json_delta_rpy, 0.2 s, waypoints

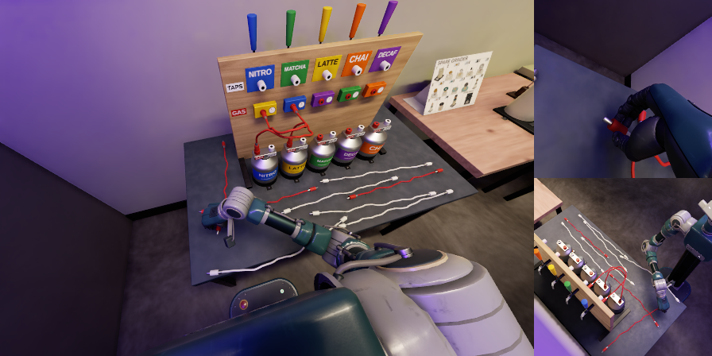R 385 89 66, 6 -4 -100, 31 95 -2, 11, tips 15 36 123, 23 62 125, 6 62 124, -10 42 56, -22 42 51. Base. Head -16 56. Camera 121 -21 719, 54 -16 -83, -28 -96 0

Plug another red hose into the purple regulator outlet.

{"arm": {"position": {"x": -14.0, "y": -26.7, "z": 20.8}, "rotation": {"roll": 0.1, "pitch": 0.0, "yaw": 6.5}, "grip": 0.00, "thumb": {"thumb_x": 4.2, "thumb_y": 32.9, "thumb_z": -17.1}, "index": {"index_x": -2.4, "index_y": -17.5, "index_z": -6.6}, "middle": {"middle_x": -1.5, "middle_y": -16.5, "middle_z": -7.7}, "ring": {"ring_x": 0.7, "ring_y": -0.6, "ring_z": 0.4}, "little": {"little_x": 0.6, "little_y": -0.6, "little_z": -0.1}}, "base": {"forward": 0.7, "left": -0.2, "turn_left": 0.1}}
